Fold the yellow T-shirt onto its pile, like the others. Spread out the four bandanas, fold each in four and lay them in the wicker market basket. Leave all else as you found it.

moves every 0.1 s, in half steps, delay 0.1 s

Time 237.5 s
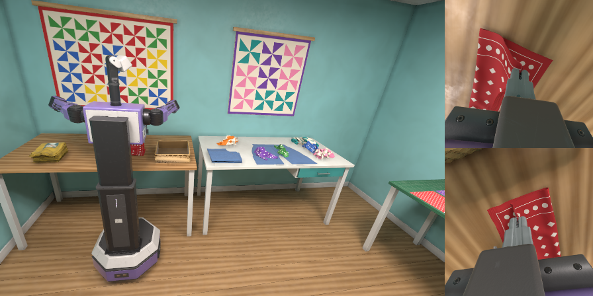C523 R338696703500599485500485401002e407604686 L258696693505599486463515592001e215605638

R493556531488522501500 L494554534490478494500
R496550526488522501500 L495550530490478494500
R497544521490520502500 L494544524491482496500
R498534515492516502500 L496534517493486496500
R497524511494510501500 L497524511495490497500
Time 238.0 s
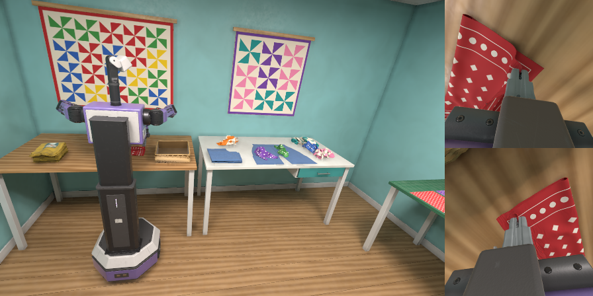C523 R337707709497597477486477404002e403612686 L257707699512597480451523584001e220611644

R500512506496506501500 L500512506
R500506502 L499506502
L500500500500498500500
hold
hold
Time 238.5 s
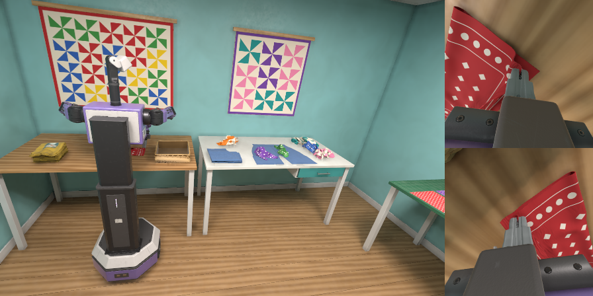C523 R337710710495597475481474405002e402615686 L256710701514597479448525581001e222614646

L500500500
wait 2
R500494498500498502500 L501494498501502498500
R501486496503498503500 L500486494503504497500
R502474491504494507500 L501474487507506494500
R503466487505492511500 L503466479508508492500
R503456481506488515500 L505458470512510489500
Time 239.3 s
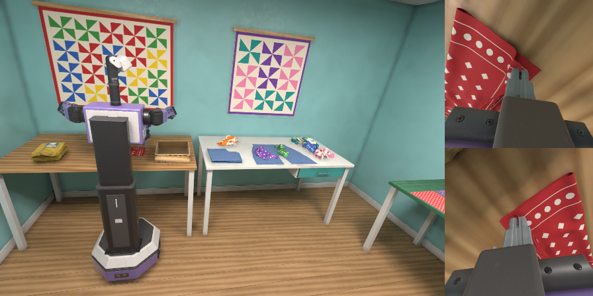C523 R337708710493597476483475405002e404614686 L256708700515597480449525583001e220613644

R506450474507488519500 L506450466513512486500
R507446469509486520500 L506446459514514484500
R508446465509486520500 L508444457516516483500
R509448463510484522500 L509448452518516483500
R509448461510486522500 L509450452518514483500
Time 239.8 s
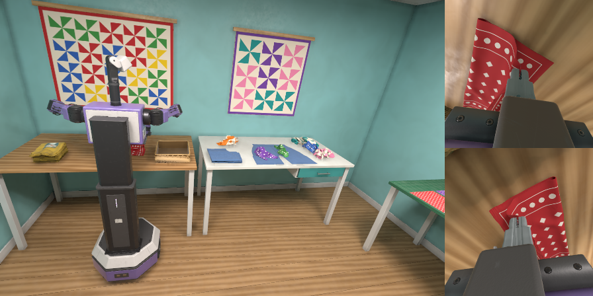C523 R338698704482597481496480402002e417608683 L258698693524597489460520589001e211608631

R510452458512486524500 L508452450520512481500
R510452456512488524500 L508452450520512481500
R510454452513488526500 L508454449522512482500
R512458450513488526500 L509456444522512482500
R513468445515488525500 L510468442523512484500
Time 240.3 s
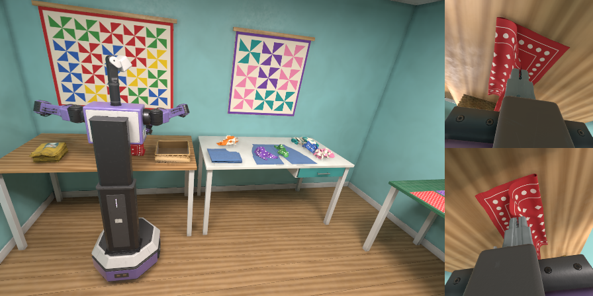C523 R340687695466593488509490401002e432604676 L259687682536593501471510595001e202606612

R512480441516490523500 L511478437523512484500
R511494437517490518500 L511496437522510488500
R510508435516492514500 L511510437521508493500
R510518442513494511500 L509520446516506496500
R510522452510496508500 L510522456514504497500
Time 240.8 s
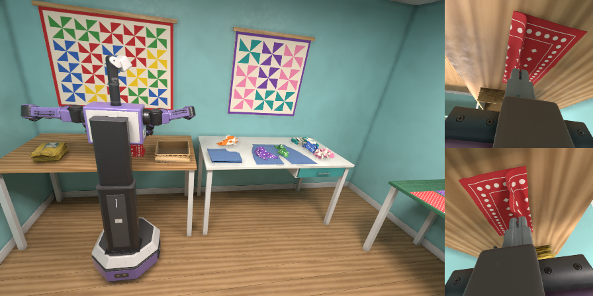C523 R343683681452587497517506402002e447606664 L262683667546587515479494598001e200609586

R508520465509496504500 L506520467510504498500
R504518476507496502500 L505518478
R502512485504498501500 L501512487504502501500
hold
hold
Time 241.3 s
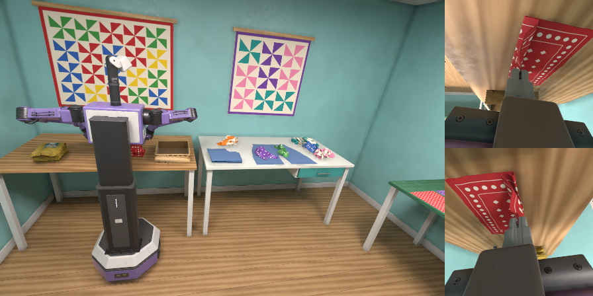C523 R344687674449586500519512403002e449608662 L263687661548586519481489598001e201610581

hold
R500500500
L500500500
hold
R501498496498498499500 L501498496498500500500
R503494489495498497500 L503494489494502501500
R505490480490496494500 L503488481486504503500
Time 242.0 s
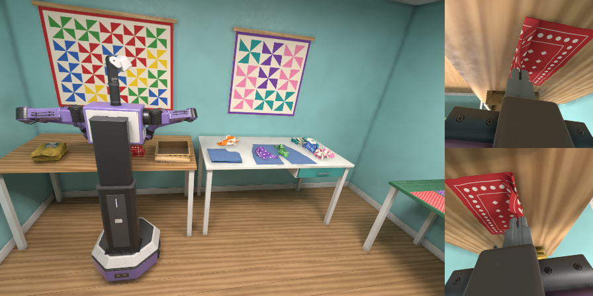C523 R344687674449586500519511403002e449608662 L263687661547586519482489598001e201610580

R507488469485494491500 L506486474480506503500
R508488459478490487500 L508486465474508504500
R510490450473488484500 L510490456470510505500
R511496446471486483500 L510496452466514504500
R510506444469486483500 L510506450464516503500
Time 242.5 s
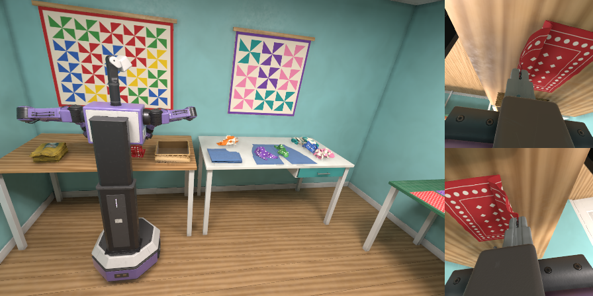C523 R346685666457589485525495403002e448606664 L264685654545589502487505599001e201610582

R510512450471486485500 L509512454468514502500
R508516459476488487500 L507516463474512503500
R506514474483492492500 L506514474482508502500
hold
hold
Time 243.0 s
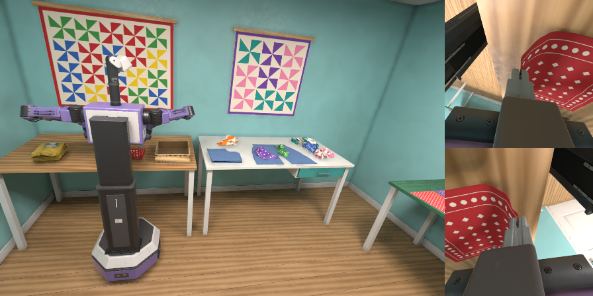C523 R348687657468588465532476408002e442606669 L266687645543588479496525597001e200609590

hold
hold
hold
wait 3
R499502513 L497502513500498500500
R495504528500502498500 L493504529
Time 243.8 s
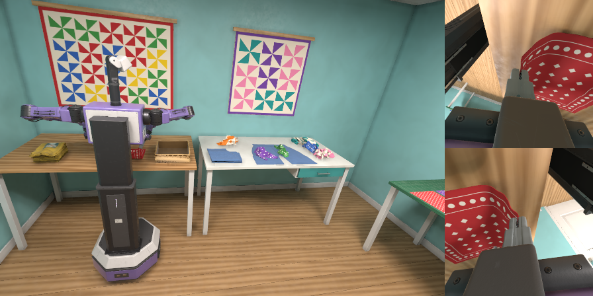C523 R348688657468588465532475409002e442606669 L266687645543588479495525597001e200609591

R490508548499506496500 L490508550499494502500
R487512563499508496500 L488512565499492502500
R485514572499510496500 L486514574499490504500
R486516574499510496500 L484516574499490504500e509506560
R487518571499510494500e472514520 L485518572497490503500e510508564
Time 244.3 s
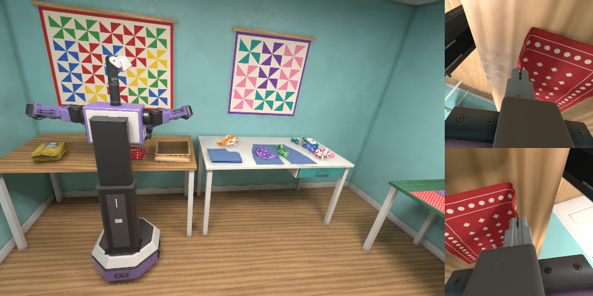C523 R345690670469589466526474407002e437606673 L263690659542589480490526596001e201608603

R487522569497510495500e470516520 L487522569494490501500
R488526567495510495500 L487526571492490502500
R486528567493510496500 L487528571492490502500
R488530565492512494500 L489530569490490502500
R488530565490512494500 L489530569490490502500
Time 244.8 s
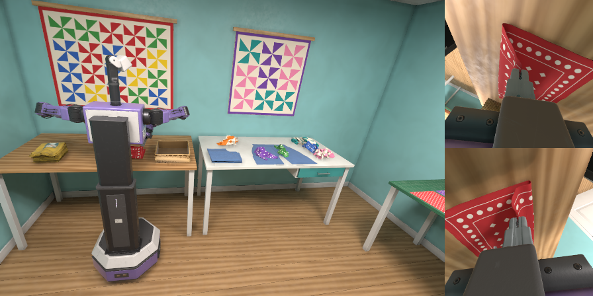C523 R342696685470588464518468407002e429610678 L261696674542588478482532593001e205610618

R487532563490512492500 L488532567488488503500
R487536563490512492500 L488536565488488503500
R487538561490512492500 L489538563486486503500
R487540561490512492500 L489540563487488505500
R488540559488514493500 L489540563486486503500
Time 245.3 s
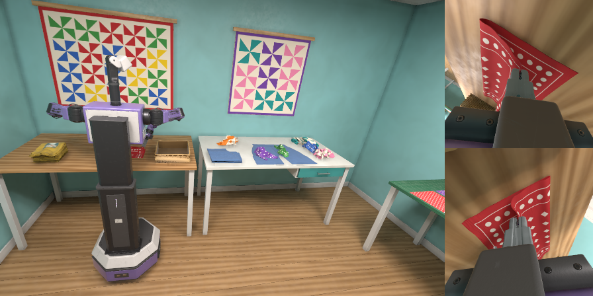C523 R339703697471587460509461409002e420614681 L258703687543586474474540588001e211614631

R488540559488514495500 L491540560488486503500
R490538552490514494500 L491538554490486501500
R490534544491512496500 L493534545490488501500
R494526533493510498500 L494526534492490500500
R495520522496508499500 L496518524
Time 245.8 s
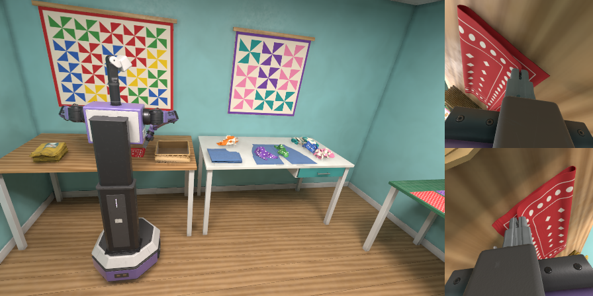C523 R337712710470584455498452412002e406623684 L256712700545584469465548580001e224622645

R499512513 L497510513498496500500
R499504504500502498500
R500500502
hold
hold
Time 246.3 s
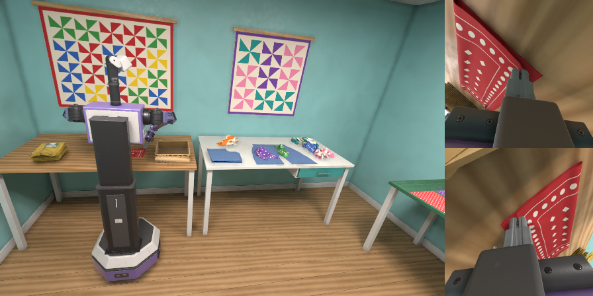C523 R337713711470584455495451413002e403625684 L256713702545584470464549579001e227623647

hold
R500502500500502500500 L500502502500498500500
R499504502 L499506504
R500508506500504500500 L498510509498496500500
R498512509500506500500 L497512511499496502500
R498512509 L497512511500494502500
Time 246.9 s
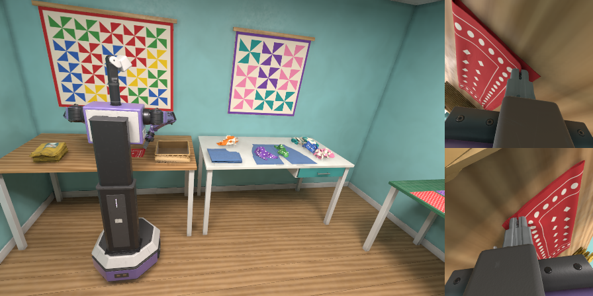C523 R337714712469584455494451413002e403625684 L256714703546584470462549579001e227624647

R498510507500504500500 L498508509
L499504504
L499502502
hold
hold
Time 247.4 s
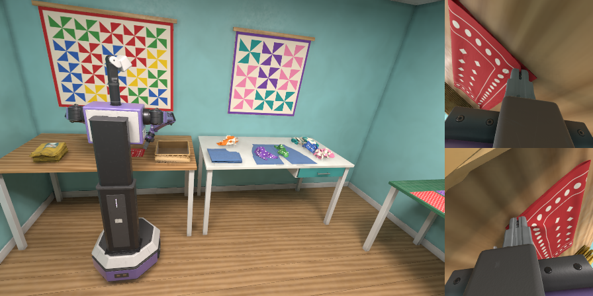C523 R336715713468584456492451413002e402627683 L255715704546584471460548578001e229626648

hold
R500498500500500500512 L500500500498500500512
L500498500
R500496500 L498502500
L500502502500500500500
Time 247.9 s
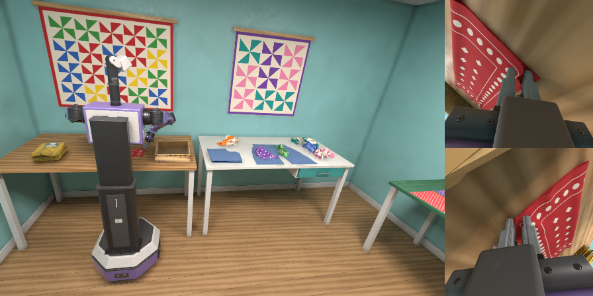C523 R336715713468584456492451413014e402626683 L255715704546584471460549578013e230626649

R499498502 L500500500
hold
hold
hold
R504498509501504498503 L492498508502496501503
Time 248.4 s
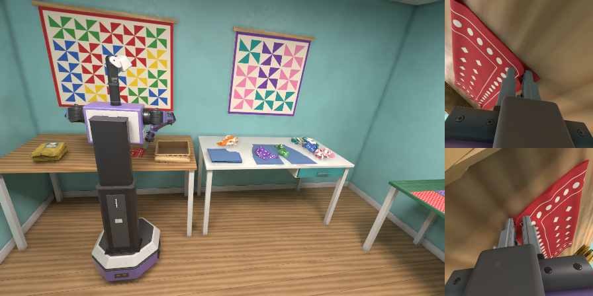C523 R336715713468584456492451413014e402626683 L255715704546584471460549578013e229625648

R509494518505508497509 L485494514503494505509
R513486528510516491500 L479488522507486511500
R514482530514520488500 L477484524508482516500
R510476522516524483500 L483478521510476522500
R507474511518524481500 L490474511510476524500
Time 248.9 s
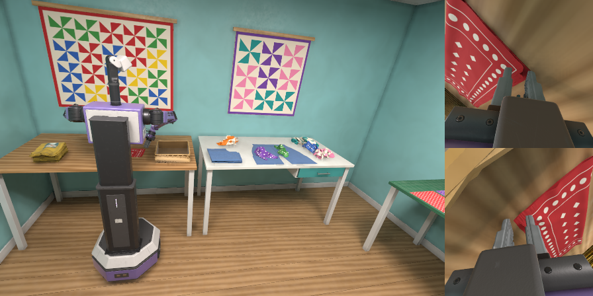C523 R338712718469588464481457411023e405623684 L252713708542588478450543576022e227623647

R502470501519524479500 L501470506511476526500
R503472497517524479503 L507470504510476524503
R503474495514520482500 L512474505507480521500
R503480495511516487500 L512480505506484515500
L507488504502490510500
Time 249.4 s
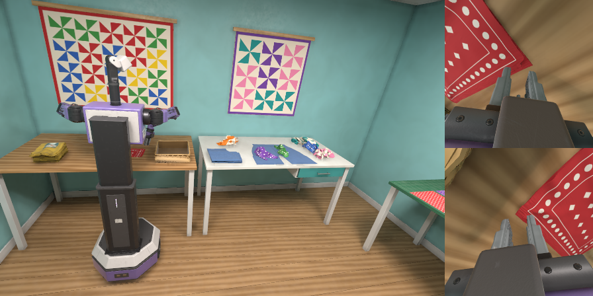C523 R339706718479596482460474412026e410613685 L253706710527596491431526567025e220614643

R500496498503504497500
hold
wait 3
L502500500
hold
hold
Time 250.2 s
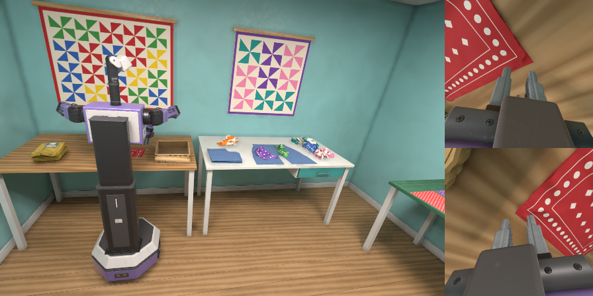C523 R339705718479596484458476413026e411612685 L253706710525596492429524566025e220613643

hold
R500498500500504498500 L506496492502508501500
R500496500501508498500 L513494484503516503500
R500496500501512496500 L524492473503526505500
R500494500503516495500 L531490467506534507500
R500494502502518493500 L538490462506540507500
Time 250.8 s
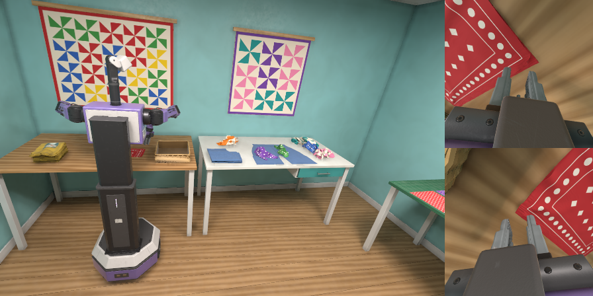C523 R339705718480597485453477415026e411611685 L256705707522597491435521573025e219612642

R499494502502520493500 L538488463506542509500
R498496500502520493500 L540490463506542509500
R498496500502520493500 L543490464506542509500
R498496500502520493500 L545492466506542507500
R498496500502520493500 L545492468506542507500
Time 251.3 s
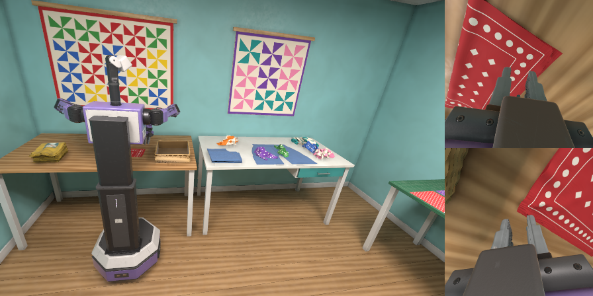C523 R339704718484598490438482423026e410609685 L266702698512599491464513592025e218607642

R498498500503520495500 L546494470506542507500
R498498500503520495500 L546494472506542507500
R500498500502520493500 L546496472506542507500
R500498500502520493500 L547496474506542509500
R498498499502520493500 L549496475506542509500
